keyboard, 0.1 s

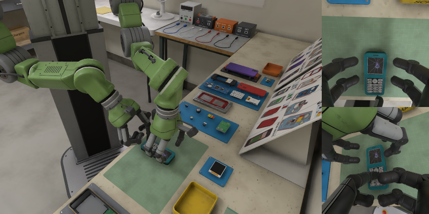R -35 489 450, 61 77 -19, -62 32 -72, 0, tips 0 0 147, 18 11 108, -18 11 108, -18 -11 108. L 22 505 421, 0 100 0, -60 0 -80, 56, tips 18 36 136, 18 -36 137, -18 -36 137, -18 36 137. Base. Camera 543, 1 63 78, 100 -1 0

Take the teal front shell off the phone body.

R> d3 f3 L> f3
